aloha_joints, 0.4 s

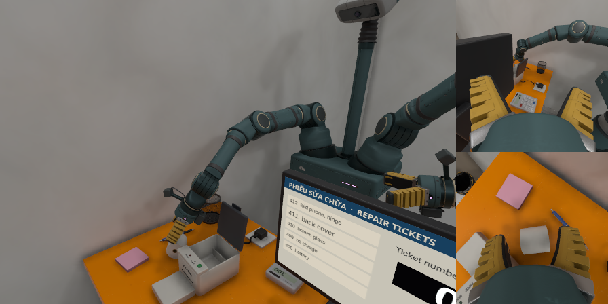R joints 3 83 15 40 104 -53 82, 805 -187 842, 39 -37 -84, -68 -73 0, 70. L joints 37 30 0 105 61 80 35, 507 298 1083, 34 -93 -15, -94 -34 -3, 87. Torso joints 134. Camera 1150 456 1356, -63 -70 -32, -75 66 1
[0.654, 0.516, 0.008, 1.840, 1.057, 1.401, 0.603, 1.00, 0.058, 1.448, 0.255, 0.701, 1.815, -0.919, 1.424, 0.81, 0.134]

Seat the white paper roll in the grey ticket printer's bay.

[0.654, 0.515, 0.008, 1.841, 1.057, 1.401, 0.603, 1.00, 0.068, 1.514, 0.253, 0.639, 1.806, -0.897, 1.419, 0.80, 0.134]
